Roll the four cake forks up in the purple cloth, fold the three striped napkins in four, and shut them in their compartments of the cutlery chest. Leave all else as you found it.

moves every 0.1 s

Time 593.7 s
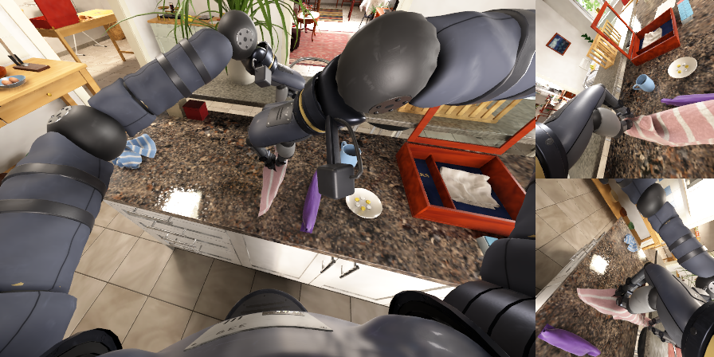C552 R503565313509595531404500527000t515537625i525549625m507550627r490543556l478542551e602521303 L517571365508599514404511474000t514465625i523453625m507451626r490457556l478458551e426549313 E494552

hold
hold
hold
hold
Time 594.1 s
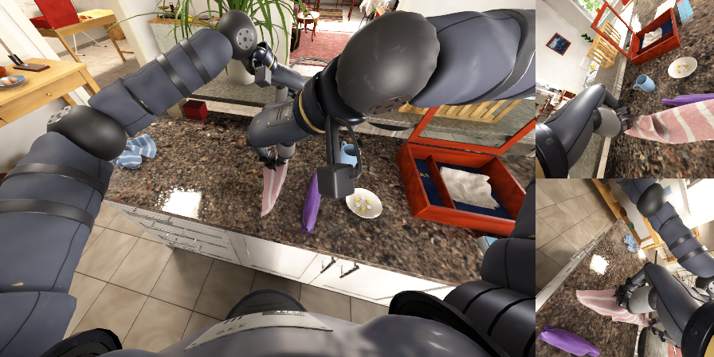C552 R503565313509595531404500527000t515537625i525549625m507550627r490543556l478542551e602521303 L517571365508599514404511474000t514465625i523453625m507451626r490457556l478458551e426549313 E494552

hold
hold
R498503500 L498502500
R496507501 L496506501
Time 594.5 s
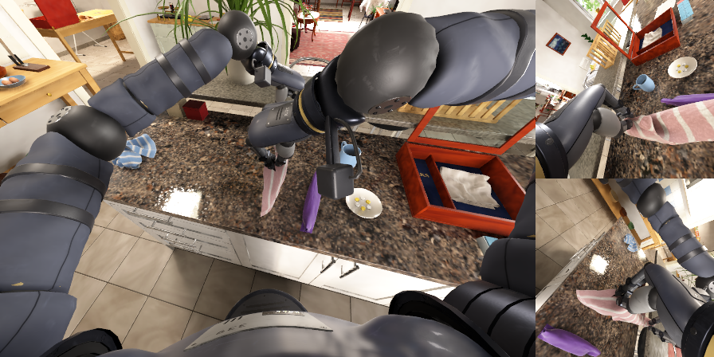C552 R503565313509595531404500527000t515537625i525549625m507550627r490543556l478542551e602521304 L516572365508599514404511474000t514465625i523453625m507451626r490457556l478458551e425550313 E494552

R493511502 L493510502
R490513502 L491512502499500500500
R489514502 L490513502
R489513503 L490512502
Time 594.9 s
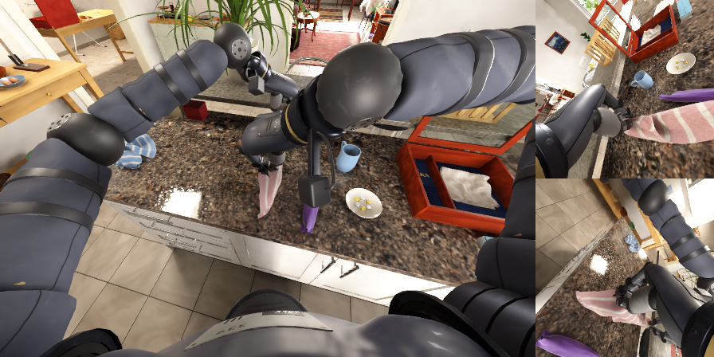C552 R499570314509595531404501527000t515537625i525549625m507550627r490543556l478542551e598522307 L513577366508599513404511474000t514465625i523453625m507451626r490457556l478458551e423553312 E494552

R488512503 L489512503500499500500
R488512503 L489511503
R487512503 L488510503500499500500
R486511503 L488510503500499500500
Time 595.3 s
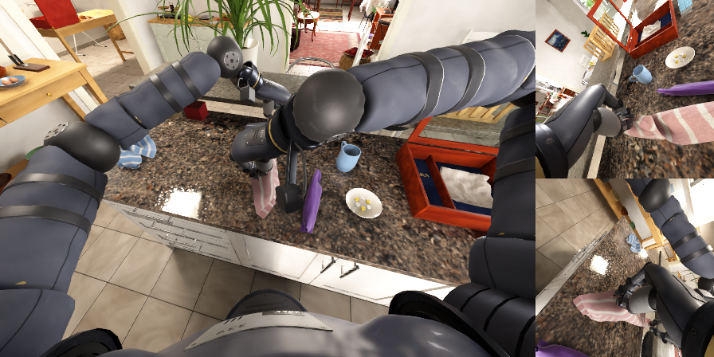C552 R494576315509595531404500527000t515537625i525549625m507550627r490543556l478542551e592524311 L508581367508599513404511473000t514465625i523453625m507451626r490457556l478458551e419556311 E494552

R486511503500500501500 L488510503500498500500
R487511503 L488510503
R487511503 L488510503500499500500
R487511504 L488510503500499500500e490502496
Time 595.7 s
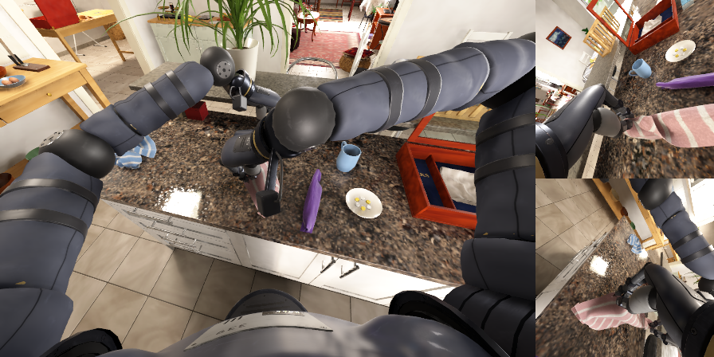C552 R488581317509595531404500527000t515537625i525549625m507550627r490543556l478542551e586527315 L503586369507599513405511471000t514465625i523453625m507451626r490457556l478458551e415559310 E494552

R487511504 L488510503500499500500
R487511503e485503506 L488510503500499500500
R487511503e485500505 L488511502500499500500
R487511503e485502505 L488510503500499500500
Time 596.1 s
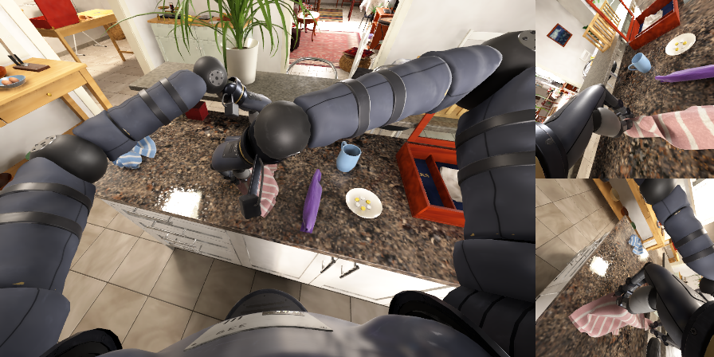C552 R482586318509595531404500527000t515537625i525549625m507550627r490543556l478542551e579528318 L498590370507599514406511469000t514465625i523453625m507451626r490457556l478458551e412561308 E494552

R487510503e485507506 L488510503500498500500
R487511503 L488510503
R487511503 L488510503500499499500
R487511503 L487510503
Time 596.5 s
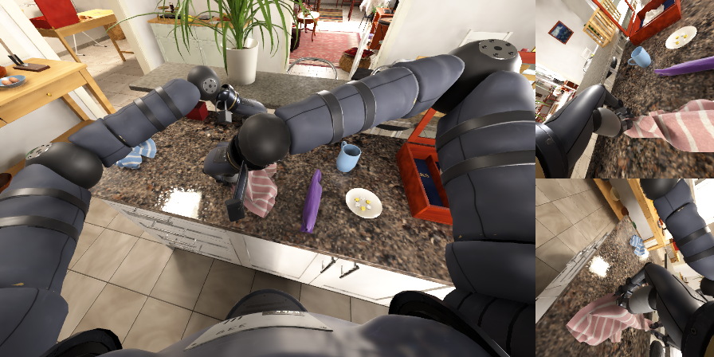C552 R477590320509595531404500527000t515537625i525549625m507550627r490543556l478542551e573531321 L492595372508599514406512467000t514465625i523453625m507451626r490457556l478458551e408563306 E494552

R486511503 L488510503500498500500
R486511503 L488510503
R487511504 L488510503500499500500
R487511503 L488510503500499500500
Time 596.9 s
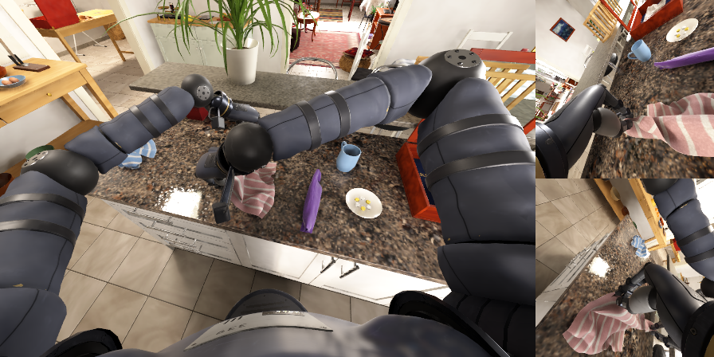C552 R471595321509595531404500527000t515537625i525549625m507550627r490543556l478542551e567535323 L487600373507599514407512465000t514465625i523453625m507451626r490457556l478458551e405566305 E494552

R487511503 L488510503500499500500
R487511503 L488510503500499500500
R487511504 L488510503500498500500
R487511503 L488510503
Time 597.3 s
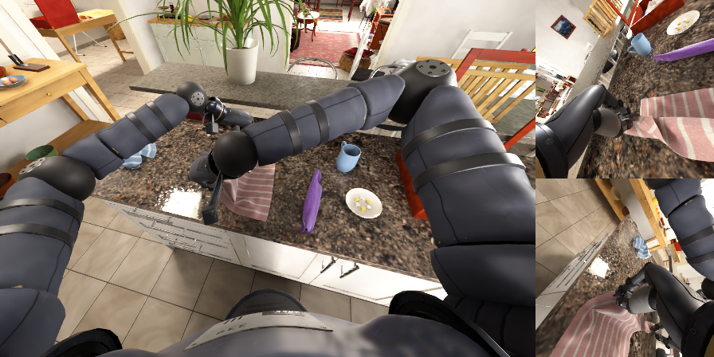C552 R465600323509595531404500527000t515537625i525549625m507550627r490543556l478542551e561538324 L482604374507599514408512463000t514465625i523453625m507451626r490457556l478458551e403568303 E494552

R487511503 L488510503500499500500
R487511504 L488510503500499499500
R487511503e485504500 L488510503
R487511503e486504500 L488510503500499500500
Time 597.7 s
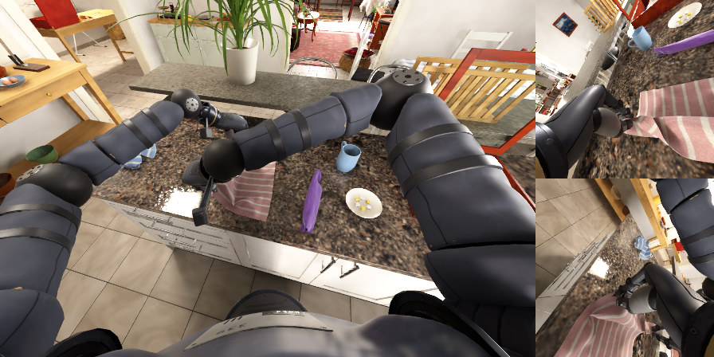C552 R459605324509595531404500527000t515537625i525549625m507550627r490543556l478542551e555541325 L477608376508599514408513462000t514465625i523453625m507451626r490457556l478458551e401571301 E494552

R487510503 L488510503499498500500
R487511503 L488510503
R487511503 L489511503500499500500
R487511503 L488510503
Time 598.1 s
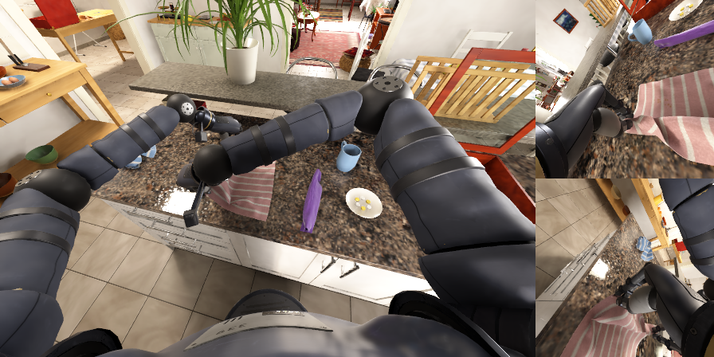C552 R453610326509595531404500527000t515537625i525549625m507550627r490543556l478542551e549544325 L471613377508599513409513460000t514465625i523453625m507451626r490457556l478458551e399573299 E494552

R487511504 L488510503500498500500
R487511503 L488510503
R487511503 L488510503
R487511503 L488510503500499500500
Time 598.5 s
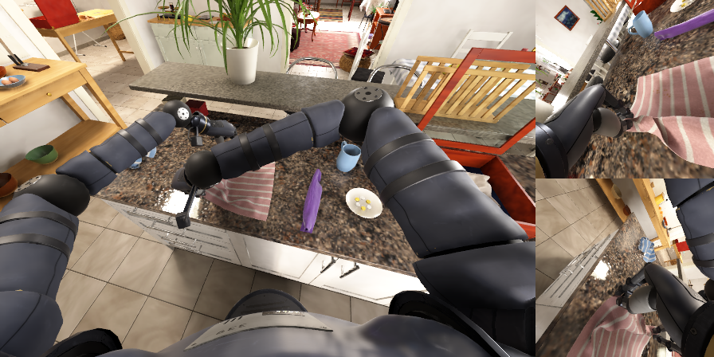C552 R448615328509595531404500527000t515537625i525549625m507550627r490543556l478542551e543548324 L466617379508599513410513458000t514465625i523453625m507451626r490457556l478458551e398575298 E494552

R487511503e489515499 L488510503500498500500
R487511503e490522498 L488510503e498501498
R487510504e490526497 L488509503500499500500e496500497
R486510504e490526496 L487509503500499500500e496503496
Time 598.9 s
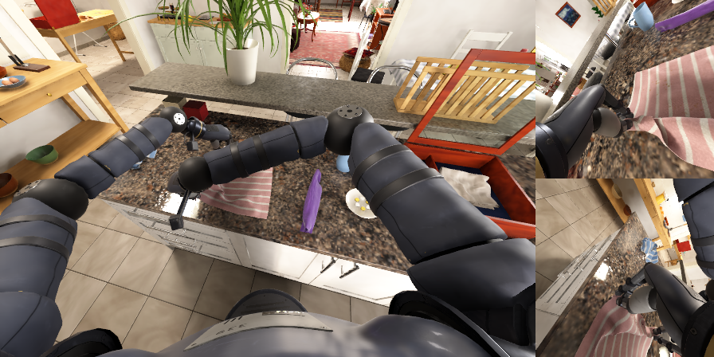C552 R442620329509595531404500527000t515537625i525549625m507550627r490543556l478542551e539557324 L461622380507599513411513456000t514465625i523453625m507451626r490457556l478458551e397576296 E494552

R485508504e488526495 L486506504500498500500
R484507503e488524494 L486505504500497500500
R485506504e488520494 L485503504500497499500
R484504504e487519493 L484502504500497499500
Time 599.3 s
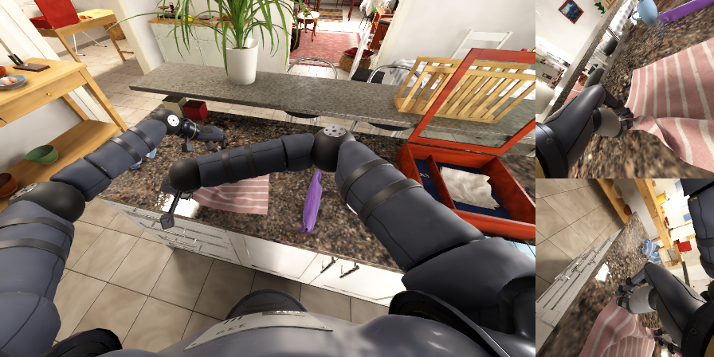C552 R435623331509595531404500527000t515537625i525549625m507550627r490543556l478542551e534567321 L455624382508599514413513453000t514465625i523453625m507451626r490457556l478458551e395577295 E494552

R484503505e485521491 L485502504500497500500
R483503504e484519490 L485502504500497500500
R484503504e484510492 L485502504500497500500
R484503504 L485502504500497500500
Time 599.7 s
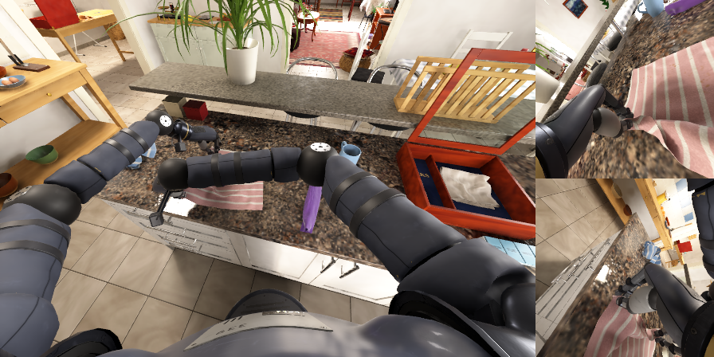C552 R428624333509595531404500527000t515537625i525549625m507550627r490543556l478542551e527574318 L448625384507599514415513449000t514465625i523453625m507451626r490457556l478458551e394577294 E494552

R483502505 L484501504500497500500
R483503505 L484501504500497499500
R483503504 L485501504500497499500
R484503504 L486502504499497500500
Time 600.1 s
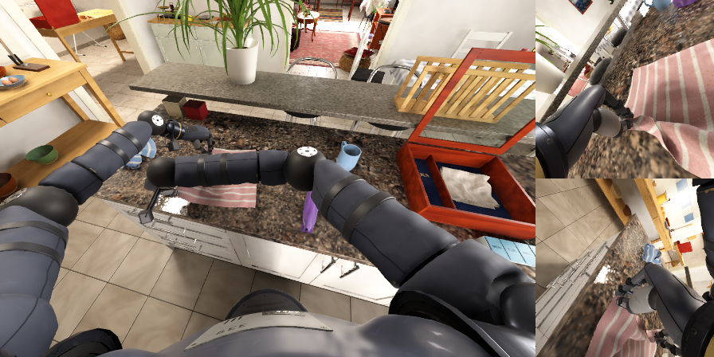C552 R420625335509595531404500527000t515537625i525549625m507550627r490543556l478542551e520574314 L441626386508599514417514445000t514465625i523453625m507451626r490457556l478458551e393578293 E494552

R487502503 L488502503500497500500
R491501502 L492501502500498500500
L496500501
R499500500
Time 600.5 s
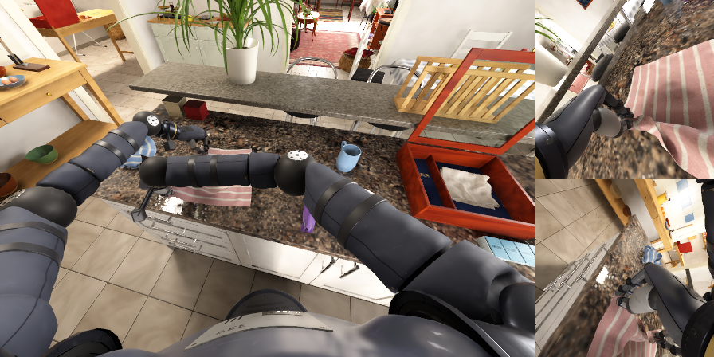C552 R416626336509595531404500527000t515537625i525549625m507550627r490543556l478542551e516574312 L437626387507599514419514443000t514465625i523453625m507451626r490457556l478458551e393578293 E494552

hold
hold
hold
R503498500 L501499500
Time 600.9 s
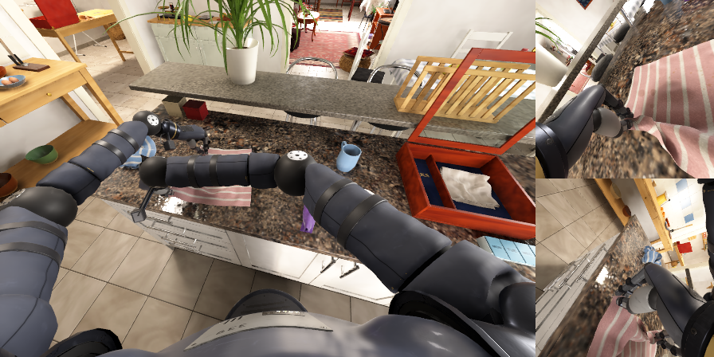C552 R416626336508595531404500527000t515537625i525549625m507550627r490543556l478542551e516574312 L437626387507599514419514443000t514464625i523453625m507451626r490457556l478458551e393578293 E494552

R506497500500499500500 L502498500
R509494499500498500500 L504497500500501500500
R511493498500497499500 L505496500499501500500
R512493499499497499500 L505495500499501501500
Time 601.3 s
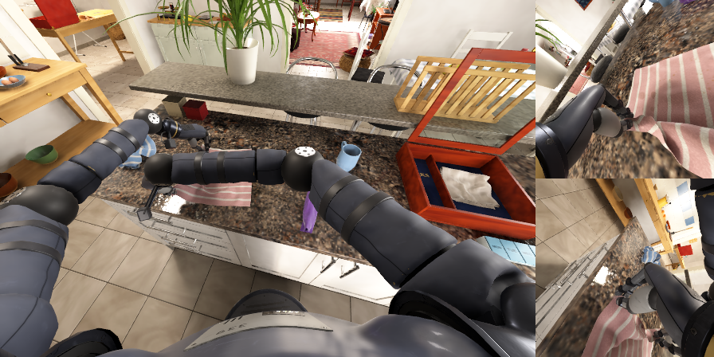C552 R420624336508595532403500524000t515537625i525549625m507550627r490543556l478542551e520573314 L439625387507599513418513444000t514464625i523453625m507451626r490457556l478458551e393577293 E494552

R511493499499497500500 L504495500499501501500
R511492499500497500500 L504495500
R512492498500497500500 L505495501499501500500
R512493498499497500500 L505495500
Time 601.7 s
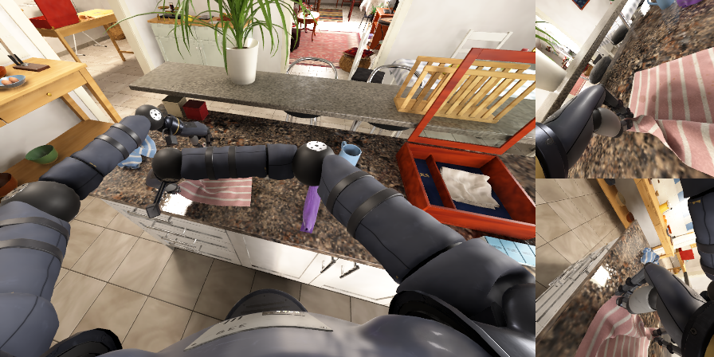C552 R425621335506595531402500519000t515537625i525549625m507550627r490543556l478542551e525572317 L441623387507599512417512445000t514464625i523453625m507451626r490457556l478458551e394576295 E494552

R512493499499497500500 L505496500499501501500
R511493499500497500500 L504496500499502501500
R511493498500497500500 L504495501
R512493498499497500500e513493506 L504495501
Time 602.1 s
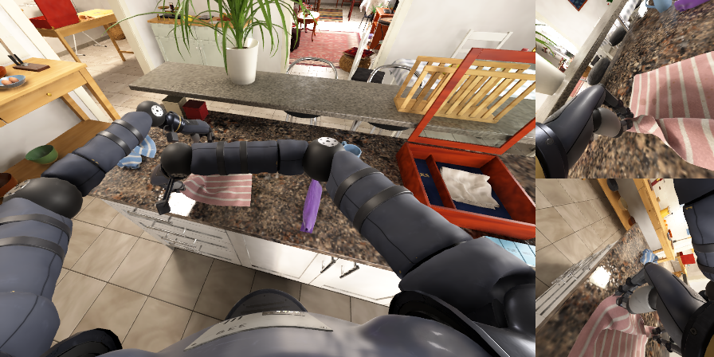C552 R430618334505595531401500515000t515537625i525549625m507550627r490543556l478542551e531571319 L442621387506599511416511446000t514464625i523453625m507451626r490457556l478458551e396575296 E494552

R512492498499497500500 L505496500499501501500
R512492499500497499500 L505496500
R511493499500497499500 L505496500499501501500
R511493499500497500500 L506497500
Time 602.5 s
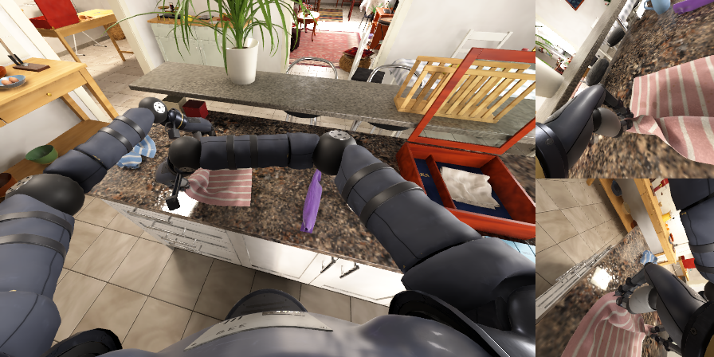C552 R435614334504595531401501510000t515537625i525549625m507550627r490543556l478542551e536569322 L444619387505599509415509447000t514464625i523453625m507451626r490457556l478458551e397574297 E494552

R511493498499496500500 L506497501499502500500
R512493498499497500500 L506498501
R512492499500497500500 L507498501499501501500
R511493499500497500500 L506500500
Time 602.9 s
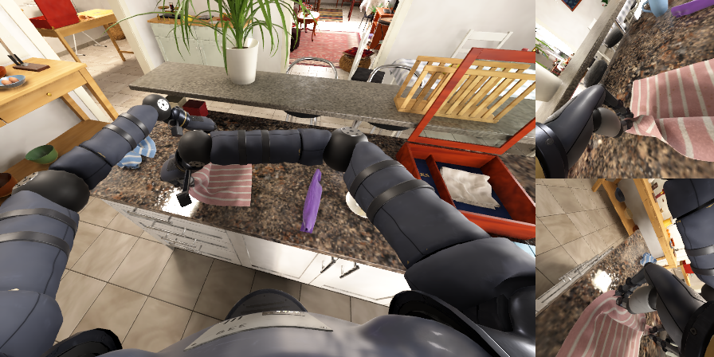C552 R440611333502595531400500505000t515537625i525549625m507550627r490543556l478542551e542568323 L447618388504600508414508449000t514464625i523453625m507451626r490457556l478458551e399573299 E494552

R511493499499497500500 L506500500
R511493498499497500500 L506501500499500500500
R512493498500497500500 L506502500
R513494498500496500500 L506502500
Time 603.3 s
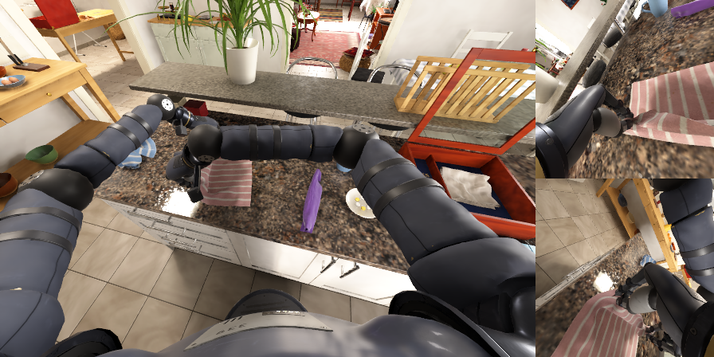C552 R445608332500595530400500500000t515537625i525549625m507550627r490543556l478542551e548566324 L450619388504600507414507449000t514464625i523453625m507451626r490457556l478458551e400573300 E494552

R513496499499497500500 L506502500
R513499499499498500500 L506502501499500501500e504496503
R513502499 L506503501
R512505500 L506503500
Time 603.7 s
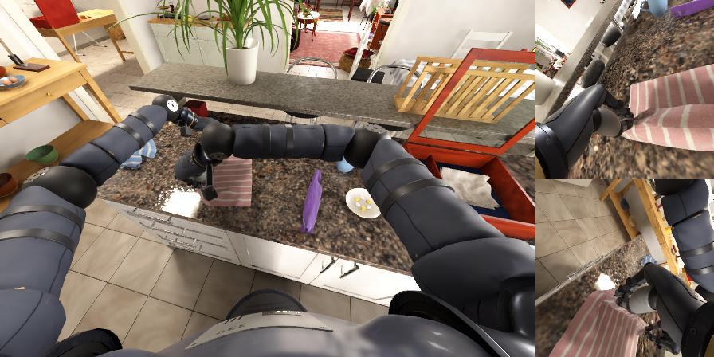C552 R450608332499596529400500498000t515537625i525549625m507550627r490543556l478542551e554567324 L452621388503600506414506449000t514464625i523453625m507451626r490457556l478458551e402573301 E494552

R512506500 L505503500
R511507500500500499500 L505503500499500500500
R511508500 L505503500
R511508500 L506503500
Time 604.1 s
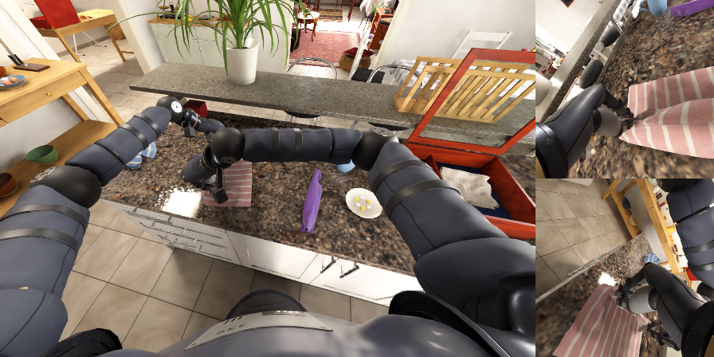C552 R455612332500596529400501498000t515537625i525549625m507550627r490543556l478542551e558568324 L454622388503600505414505449000t514464625i523453625m507451626r490457556l478458551e404573302 E494552

R511508500 L506503501
R510508500 L506503500499500501500
R511508501 L505503500
R511507500 L505502501
